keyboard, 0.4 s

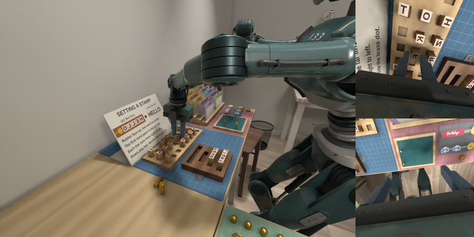R 273 156 791, 0 100 0, 38 0 92, 110. L -1 340 621, 0 100 0, 88 0 -47, 26. Base. Camera 387, 0 40 91, 100 1 0

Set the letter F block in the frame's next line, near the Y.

L> f5
